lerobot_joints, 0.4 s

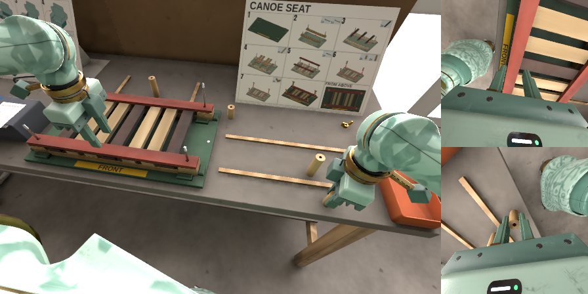R joints 73 31 -72 109 112 -124 26, 451 -116 853, 0 1 -100, -100 1 0, 20. L joints 63 98 -57 129 122 -100 -11, 335 424 927, -1 0 -100, 97 26 -1, 35. Torso joints 267. Base. Head 25 52. Camera 164 32 1294, 56 26 -79, 42 -91 0
{"right_j1.pos": 72.5, "right_j2.pos": 31.4, "right_j3.pos": -71.5, "right_j4.pos": 109.4, "right_j5.pos": 112.0, "right_j6.pos": -124.4, "right_j7.pos": 26.1, "right_grip.pos": 19, "left_j1.pos": 63.0, "left_j2.pos": 98.2, "left_j3.pos": -57.5, "left_j4.pos": 129.3, "left_j5.pos": 122.1, "left_j6.pos": -100.3, "left_j7.pos": -11.4, "left_grip.pos": 32, "t1.pos": 266.8, "forward.pos": 0.0, "left.pos": 0.0, "turn_left.pos": 0.0, "pan.pos": 25.0, "tilt.pos": 52.0}

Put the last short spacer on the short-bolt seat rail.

{"right_j1.pos": 77.5, "right_j2.pos": 31.2, "right_j3.pos": -73.3, "right_j4.pos": 111.9, "right_j5.pos": 117.5, "right_j6.pos": -125.6, "right_j7.pos": 30.8, "right_grip.pos": 0, "left_j1.pos": 63.3, "left_j2.pos": 92.0, "left_j3.pos": -54.0, "left_j4.pos": 128.8, "left_j5.pos": 124.7, "left_j6.pos": -107.3, "left_j7.pos": -7.0, "left_grip.pos": 32, "t1.pos": 266.8, "forward.pos": 0.0, "left.pos": 0.0, "turn_left.pos": 0.0, "pan.pos": 25.0, "tilt.pos": 52.0}
